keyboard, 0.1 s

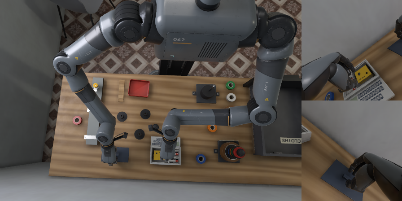R -196 1095 -50, 0 100 0, -4 0 -100, 22, tips 17 28 123, 25 66 125, 6 66 125, -13 41 67. L 65 1022 -27, 0 100 0, 4 0 100, 23, tips 17 -27 123, 25 -66 124, 6 -66 124, -13 -40 67. Base. Camera 1129, 0 97 22, 100 0 0

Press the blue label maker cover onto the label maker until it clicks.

R> f5 x9 thumb 0 1 0 index 0 -1 0 middle 0 -1 0
